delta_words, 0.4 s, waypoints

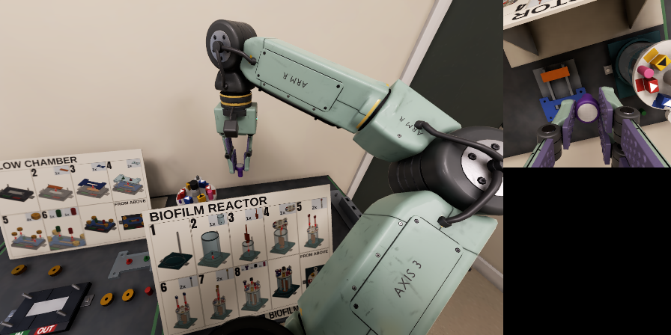R -30 253 359, 1 100 0, -100 1 9, 22. Base. Camera 543, 0 60 80, 100 0 0

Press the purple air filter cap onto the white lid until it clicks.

R left 158 down 26 near 26 tipaway 0 close 8 B500500500
